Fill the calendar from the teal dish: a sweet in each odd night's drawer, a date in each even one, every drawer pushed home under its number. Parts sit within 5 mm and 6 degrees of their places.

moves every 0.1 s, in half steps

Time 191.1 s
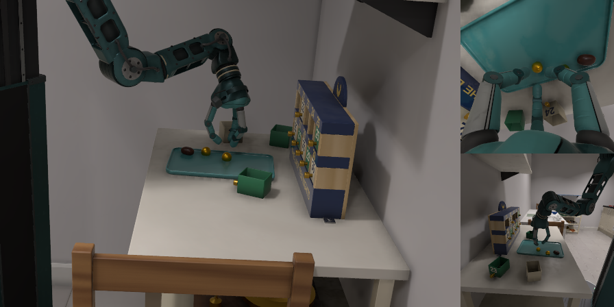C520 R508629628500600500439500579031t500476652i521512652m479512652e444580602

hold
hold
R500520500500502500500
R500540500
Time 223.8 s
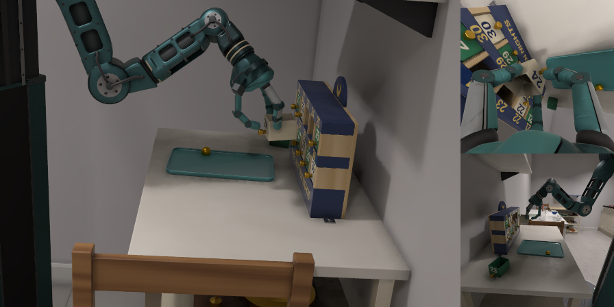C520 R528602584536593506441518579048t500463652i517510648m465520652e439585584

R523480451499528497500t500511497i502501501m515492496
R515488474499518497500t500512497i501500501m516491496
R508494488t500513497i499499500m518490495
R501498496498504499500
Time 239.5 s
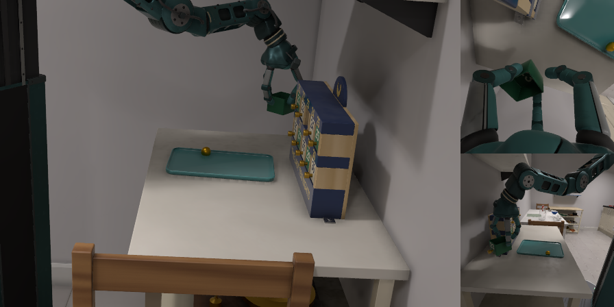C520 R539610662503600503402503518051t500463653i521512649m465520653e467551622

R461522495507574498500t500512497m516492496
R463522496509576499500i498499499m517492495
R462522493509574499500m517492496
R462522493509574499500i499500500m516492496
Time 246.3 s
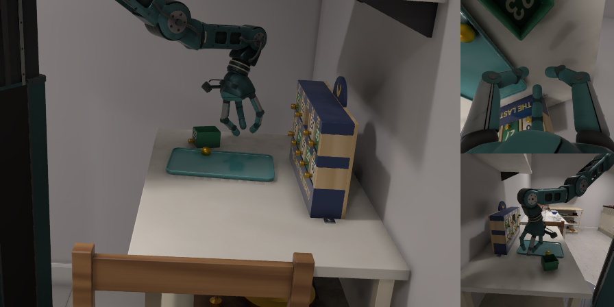C520 R519629652524597508574476563029t500476651i519511651m481511651e467554619

R501512477488430492500t500504499i495497498m505497498
R494510473490430492500t500507497i491495496m510494496
R487504470490430492500t500499501i502501501m498501501
R474500466490430492500
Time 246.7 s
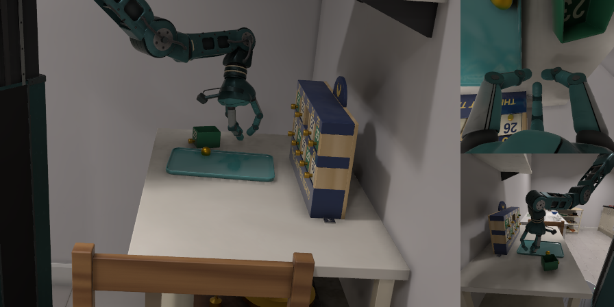C520 R518630646524596513533479592023t500479651i517510650m484509651e459564615

R458498462489430494500
R441496461489430496500
R426492462491428497500
R423492465490432499500
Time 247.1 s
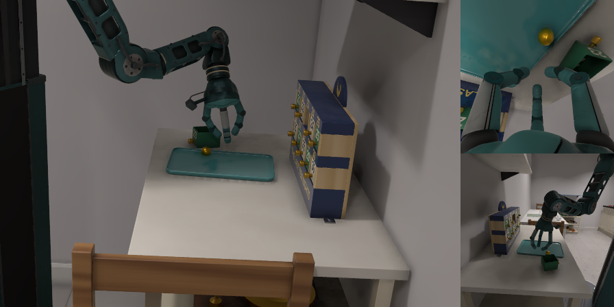C520 R505629639518597517484486598031t500476652i521512652m479512652e443578605

R428494469491440501500
R446498479493452502500
R462500487495466503500
R481500494497480501500
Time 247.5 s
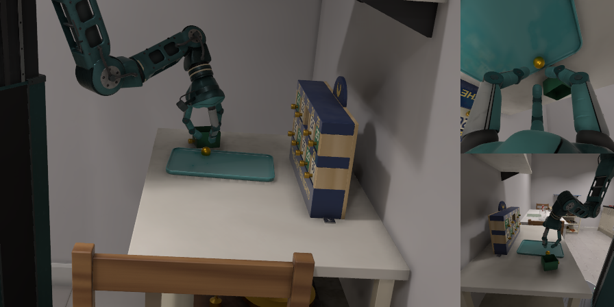C520 R494629634512598517455490589031t500476652i521512652m479512652e432584597

R492500497499492502500
hold
R500500500
R500500500500500500500
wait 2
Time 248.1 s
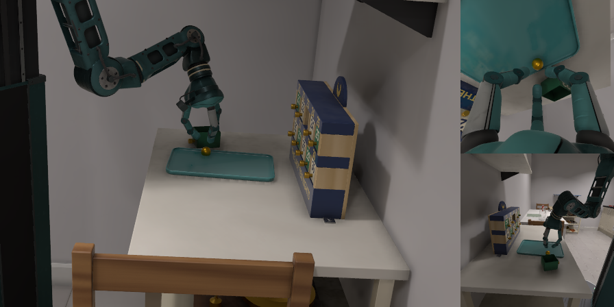C520 R494629634511598517453490588031t500476652i521512652m479512652e431585596

R499520502
R499540502
R497548501
R499540502
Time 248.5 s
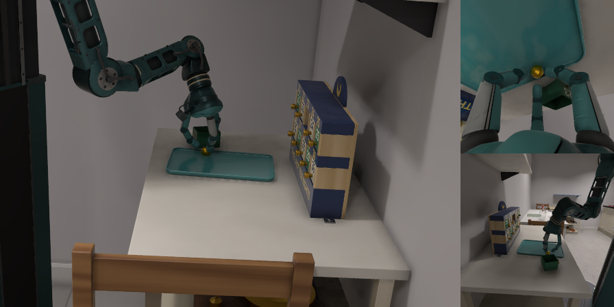C520 R493636635511598517454490588031t500476652i521512652m479512652e430585596

R499528502
R500518500
hold
hold
Rt500502500i498499500m502499500
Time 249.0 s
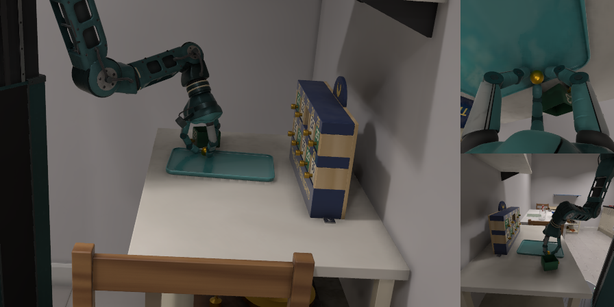C520 R493639635511598517454490588031t500477652i521512652m479512652e430585596

Rt500504500i496498500m504498500
Rt500504500
Rt500504500i496498500m504498500
Rt500504500i496498500m504498500
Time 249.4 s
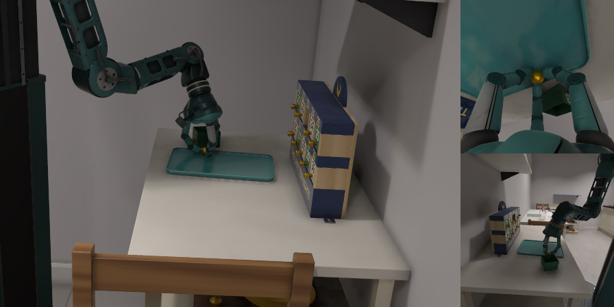C520 R493639635511598517454490588023t500481652i517510652m482510652e430585596

Rt500499500i496498500m501500500
Rt500502499i497498498m504498498
Rt500506497i494496496m507496496
R500502500t500505498i496497497m506496497
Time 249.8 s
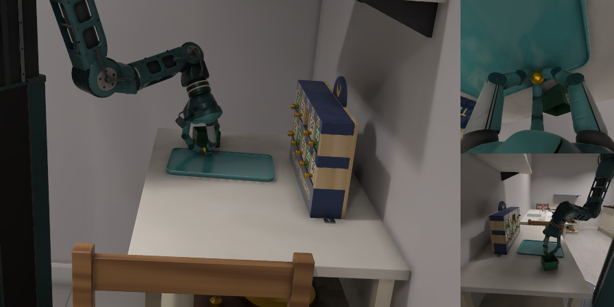C520 R493639635511598518454489588021t500482652i516509652m483510652e430585596

Ri497498498m504497498
Rt500503499
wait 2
R500482500
R500460506499496502500
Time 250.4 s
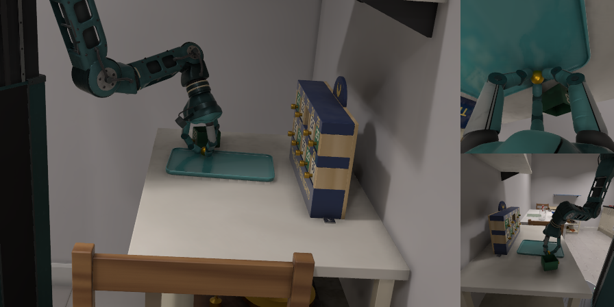C520 R493638635511598517454490588021t500481652i516509652m483510652e430585596

R502442537492482504500
R502438570483468507500
R501450591478460509500
R502466594478460509500
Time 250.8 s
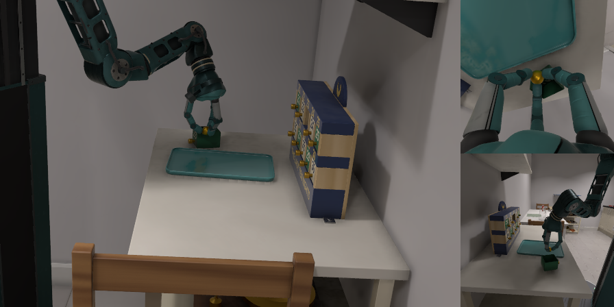C520 R493627646504599510438495578021t500481652i516509652m483510652e436580606

R500484574483468507500
R498494550489478502500
R499500523496488501500
R499500508
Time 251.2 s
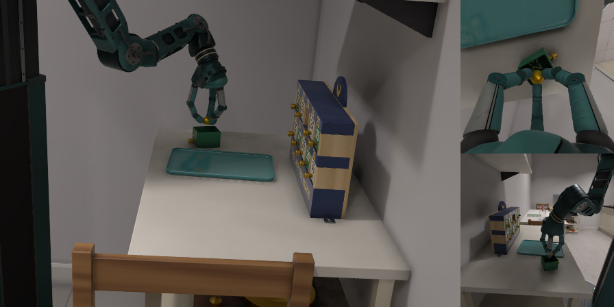C520 R493625657500600500425500567021t500481652i516509652m483510652e440574617

hold
R501500503500500500500
hold
R500500500
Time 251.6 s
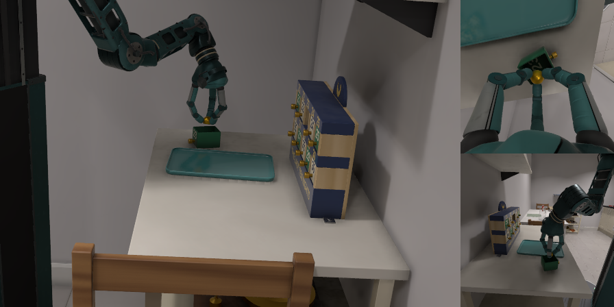C520 R493625658500600500425500566021t500481652i516509652m483510652e440574617

hold
hold
hold
hold
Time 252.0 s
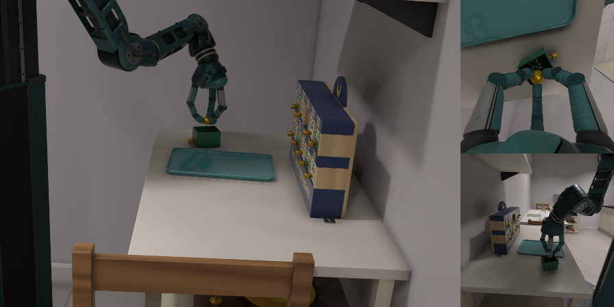C520 R493625658500600500425500566021t500481652i516509652m483510652e440574617

R502516501
R503532499
R501530498
R501518498t500503499i498498499m503498499
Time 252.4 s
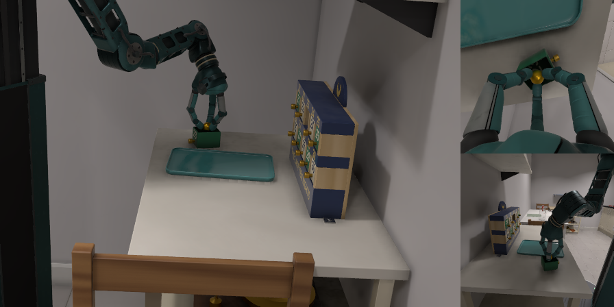C520 R494630658500600500425500566021t500481652i516509652m483510652e440574617

Rt500501500i499499500m501499500
R498502499t500499500i501500500m499500500
Rt500498500i501501500
R500500500t500498500i502501500m498501500
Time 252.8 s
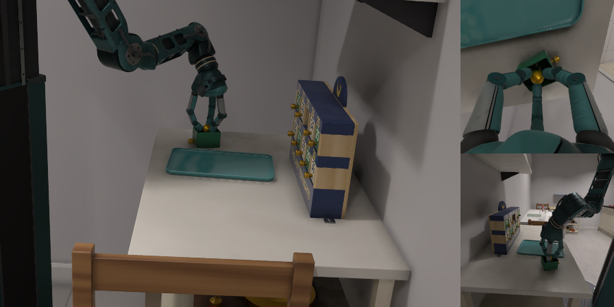C520 R493631657500600500425500566023t500480652i517510652m482510652e440574616

Rt500497500i502501500m498501500
hold
Rm498501500
R500498500t500497500i501501500m497502500
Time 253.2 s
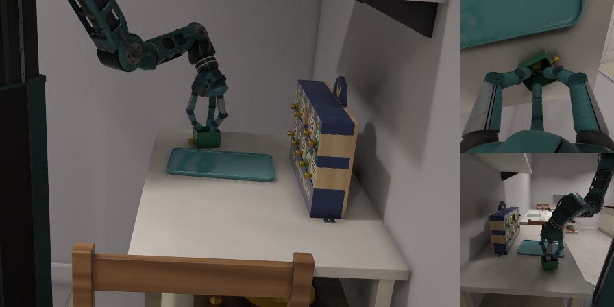C520 R493631658500600500425500566026t500479652i519511652m481511652e440574616

R500490500t500489500i507504500m491505500
R498480499t500482500i512507500m484509500
R492478497501500496500t500481500i515509500m484509500
R483484494504500489500t500486500i515508500m487507500
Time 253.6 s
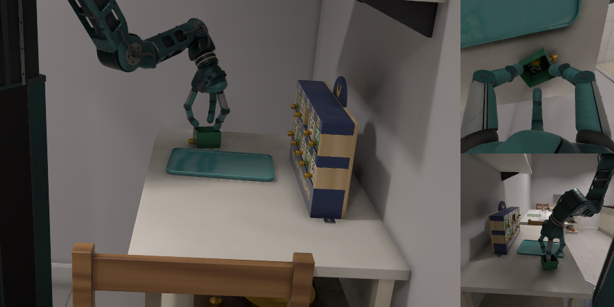C520 R493627657501600501425500566057t500461652i529517652m467519652e440575616

R473490491505500485500t500493500
R468492489506500481500
R468494489506500481500
R470496490506500483500
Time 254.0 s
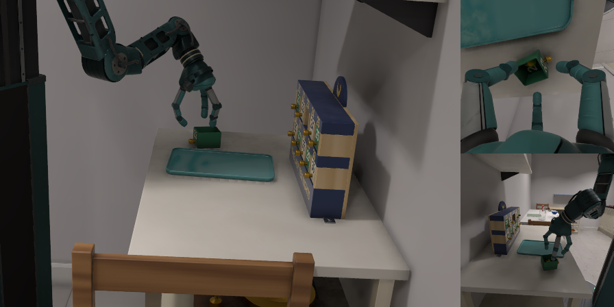C520 R487626656514599505426507567074t500455652i539522652m461523652e431580610

R477498494505500487500
R484500497503500491500
R492500497
R496500499
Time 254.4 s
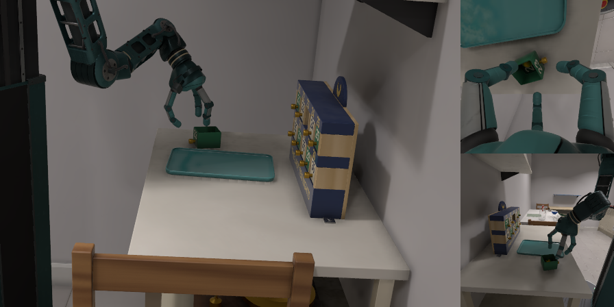C520 R484625655521598507426511567074t500454652i539523652m461523652e427583606

R500500500500500500500
hold
R500500500
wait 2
R502518501500504500500
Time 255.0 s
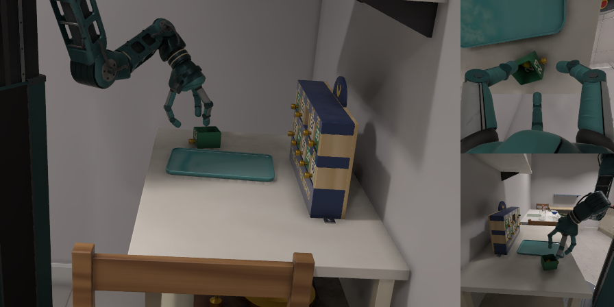C520 R484625655521597507427511567074t500454652i539523652m461523652e427583606

R504538499500506500500
R504544499
R503538499
R500526500
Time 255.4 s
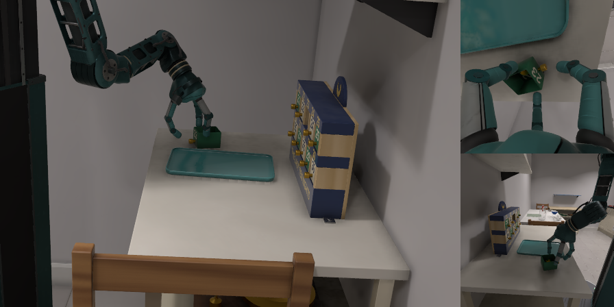C520 R485634655521598506428511569074t500454652i539523652m461523652e427583606

R500516500
R500506500
hold
hold
Rt500505500i496497500m504497500
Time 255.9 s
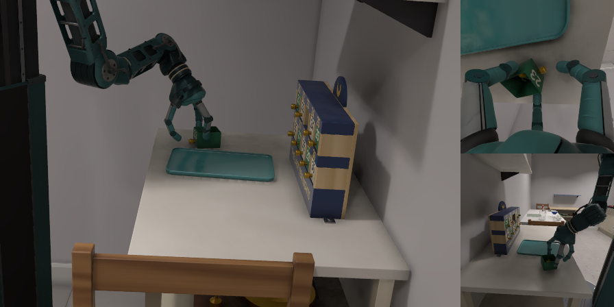C520 R485635655521598507428511569074t500455652i539522652m461523652e427583606

Rt500511500i491495500m509495500
Rt500503500i496498500m504498500
Rm499500500
Ri497498500
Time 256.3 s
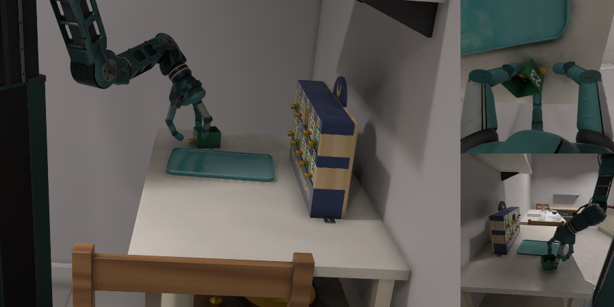C520 R485635655521598507428511569065t500459652i534520652m464521652e427583606

Rt500506499i494497499m506496499
Rt500511498i488493497m513492497
Rt500515497i485491495m518489495
R500492500
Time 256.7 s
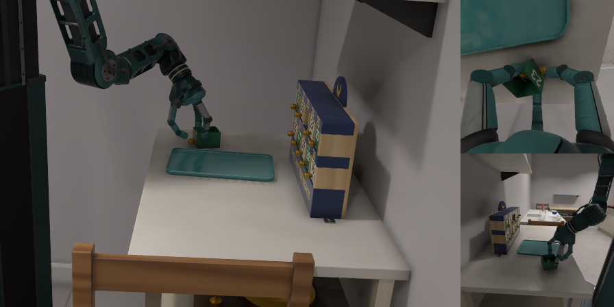C520 R485635655521598507428511569050t500462652i520512649m466520652e427583606

R500478500t500515496i492496497m518489494
R512464483501502498500i497498499
R534452455502506494500
R553448425500510494500
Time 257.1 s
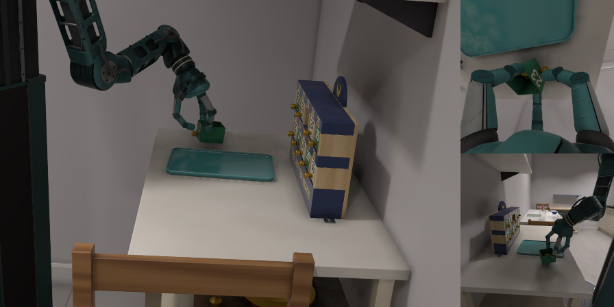C520 R489627649524597507430512571047t500462652i516509647m466520652e427584604

R565446408501512492500
R571448404501512492500
R573448402501512492500
R573450404501512492500
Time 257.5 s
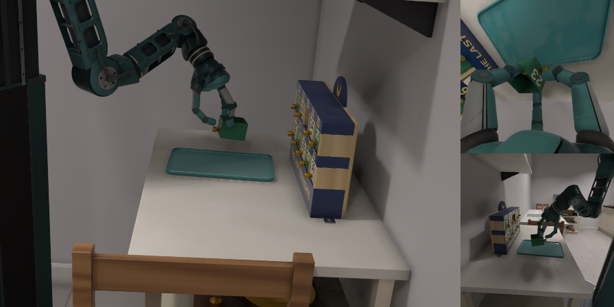C520 R504616629529596505437515576047t500462652i515509647m466520652e430585597

R573450402501512492500
R573452402501512492500
R575452403501512492500
R571456410499512491500
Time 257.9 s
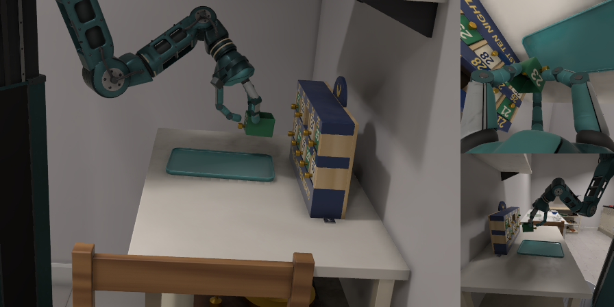C520 R519606609534594504444517581047t500462652i515509647m466520652e436584593

R567460421498512493500
R555468438500510494500
R542478457499506496500
R525488475499504497500
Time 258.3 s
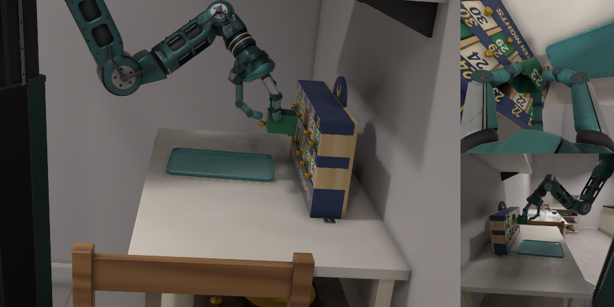C520 R529601597537593501450519584047t500462652i515509647m466520652e444582591

R512494489499502497500
hold
hold
hold
hold
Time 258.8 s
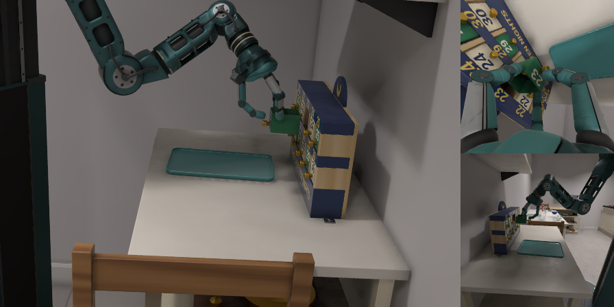C520 R530600596538593501451519585047t500462652i515509647m466520652e445581591

R496498501500500487500
R494498500499500477500
R494500500499498477500
R497498501500498481500
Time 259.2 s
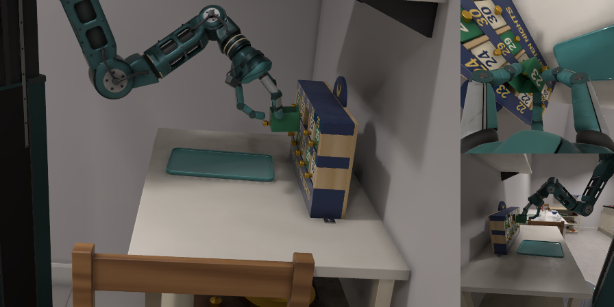C520 R530600596548588501453525585047t500462652i515509647m466520652e439584589

hold
R502500501500500494500
R501500498501500498500
hold
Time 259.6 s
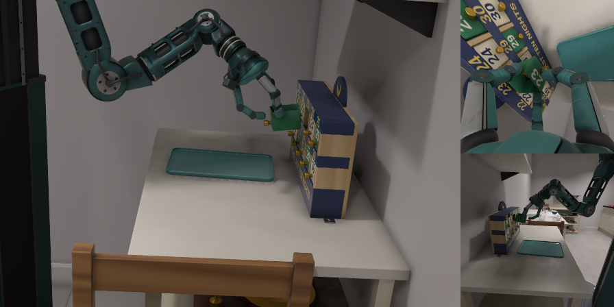C520 R530600596553585501454528584047t500462652i515509647m466520652e436585588

hold
R500500500
hold
hold
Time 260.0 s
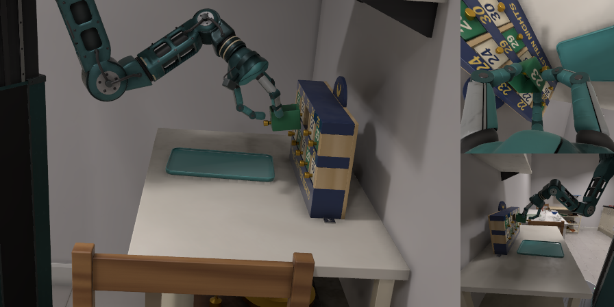C520 R530600596553585501454527584047t500462652i515509647m466520652e436585588

R508504503497502495500
R513508505495504490500
R518508504
R518504502
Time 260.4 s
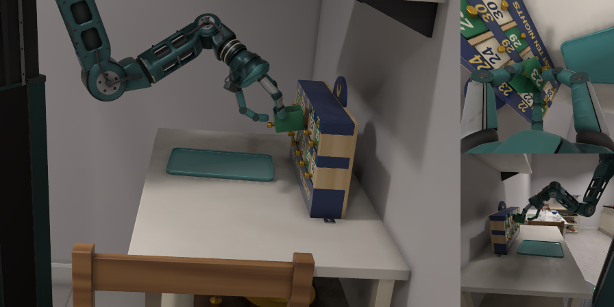C520 R532601597557582499457531584047t500462652i515509647m466520652e436585589

R515504501
R509508499
R511504499
R515496501499500504500
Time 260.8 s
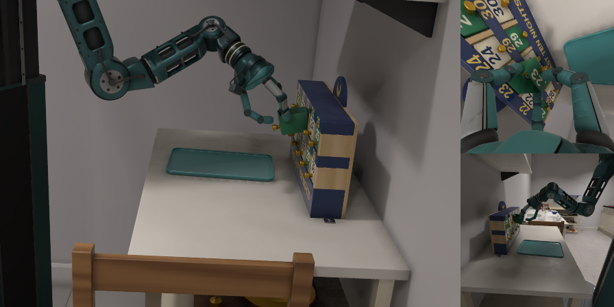C520 R535602597557582499457531584047t500462652i515509647m466520652e438584589

R523490501498500512500
R531486502500500519500
R537486502500500519500
R535492501499500515500
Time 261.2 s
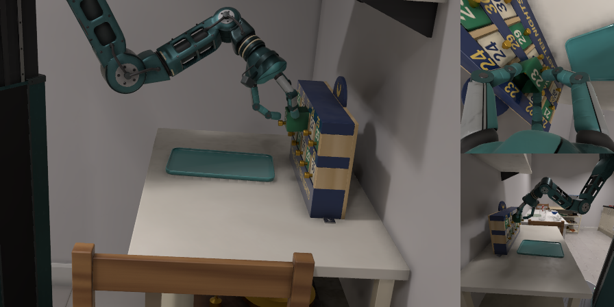C520 R540599597548588499454527584046t500462652i515509647m466519652e447580592

R523496499
hold
hold
hold
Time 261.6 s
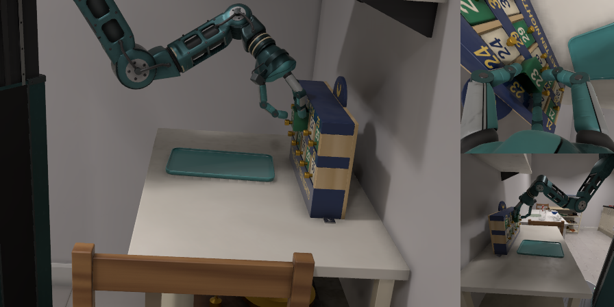C520 R543599597545589498453525584046t500462652i515509647m466519652e451578593

Rt500511497m514493496
Rt500504499m505497499
Rt500499500m499500500
Rt500499500i501501500
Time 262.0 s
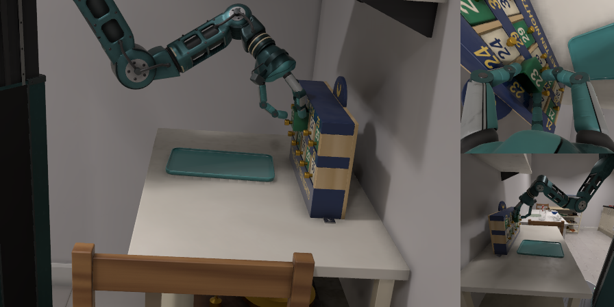C520 R543599597545589498453526584048t500461652i515509647m465520652e451578593

Rt500499500i502501500m499501500
Rt500498500i503502500m499501500
Rt500495500i508505502m495503500
Rt500492500i517510504m494504500
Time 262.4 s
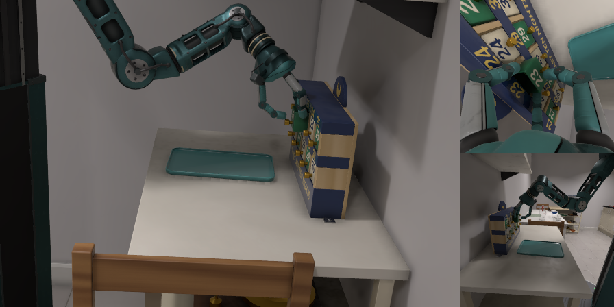C520 R543599597545589498453526584055t500457652i519511647m463521652e451578593

Rt500495500i518510504m496502500
Rt500499500i514508503m499500500
R494500500t500502500m502499500
R466500499i504502501
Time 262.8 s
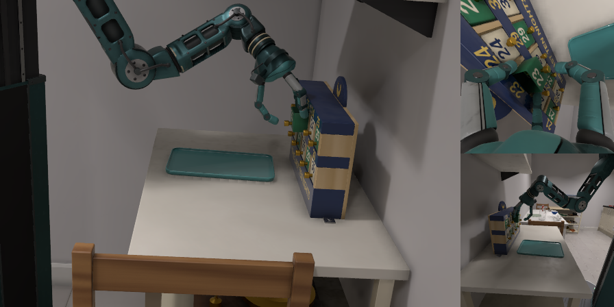C520 R543599597545589498453526584074t500453652i537521652m460523652e451578593

R440502497499500502500
R443512487501506511500
R463520477504512520500
R478528471506514527500
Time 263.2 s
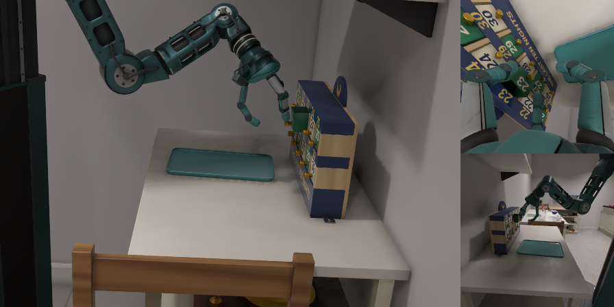C520 R532601595539592497455522586074t500454652i539522652m461523652e446581591

R484528471505512529500
R494524468504508520500
R503514465
R512508477
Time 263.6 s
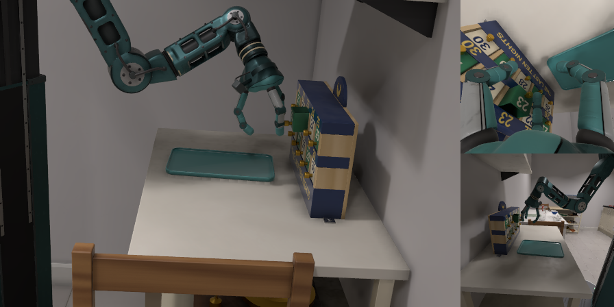C520 R530606588526597498458513590074t500454652i539522652m461523652e449579589

R518502491
R532498500
R539498503
R537498504
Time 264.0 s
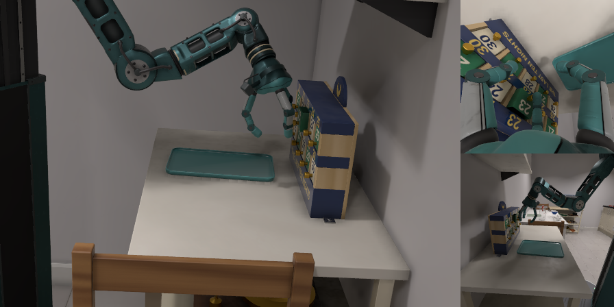C520 R536606587526597498457513590073t500454652i539522652m461522652e454577589

R525500502
R511500499
R500498500
R489498501
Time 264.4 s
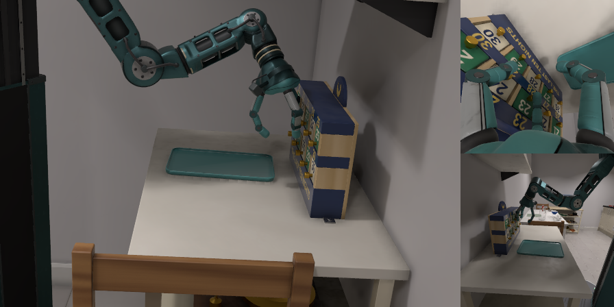C520 R539606587526597498457513590073t500454652i539522652m461522652e456575590

R481500500
R482500498
R488500498
R494500500
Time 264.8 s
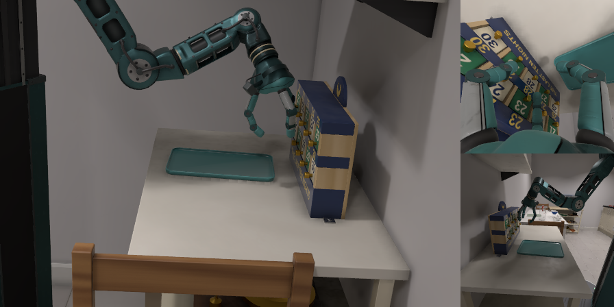C520 R536606587526597498457513590073t500454652i539522652m461522652e454577589

hold
hold
hold
R473496497t500495500i506503500m495503500
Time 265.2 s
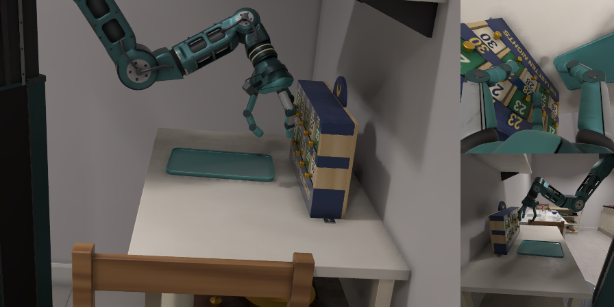C520 R535606587526597498457513590074t500454652i539522652m461523652e453577589

R444492498t500491500i508505500m492505500
R413486496
R394482494t500496500
R392484495
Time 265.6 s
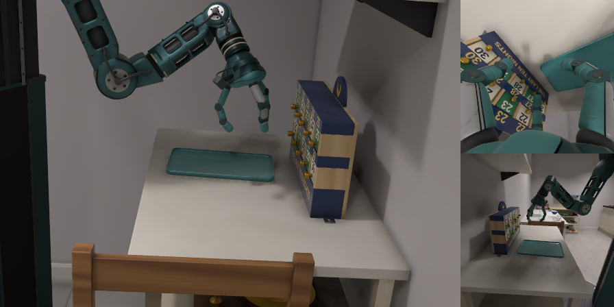C520 R517603587527596498458514590091t500446652i546527652m453527652e442583587

R404486497
R429490497
R454494497
R475498498
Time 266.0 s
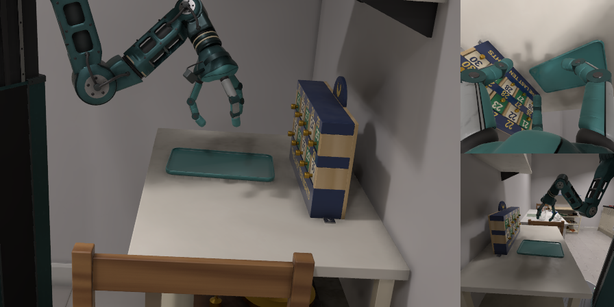C520 R504601586526596498458513590091t500446652i547527652m453527652e431586585

hold
R497500501
hold
hold
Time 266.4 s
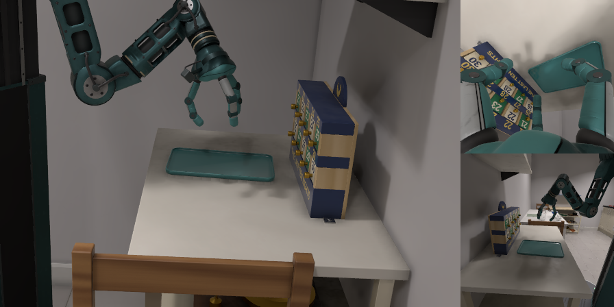C520 R503601586526597498457513590091t500446652i547527652m453527652e430586585

hold
hold
hold
hold
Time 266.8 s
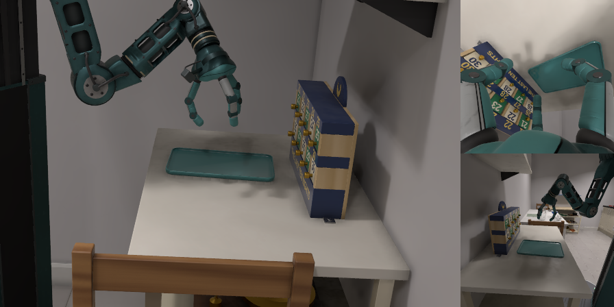C520 R503601586526597498457513590091t500446652i547527652m453527652e430586585

done
